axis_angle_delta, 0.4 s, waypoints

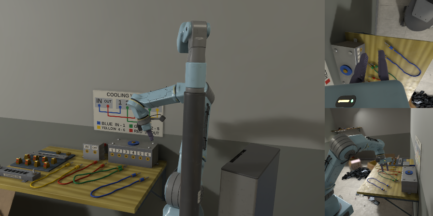R 414 -280 224, -23 -29 -93, -59 80 -10, 26. Base. Camera -356 754 636, 55 -81 -20, -82 -57 2

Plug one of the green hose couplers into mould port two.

position: 13.9 4.7 -7.3; rotation: -0.31 0.44 0.85 22.0
base: 0.0 0.0 0.0
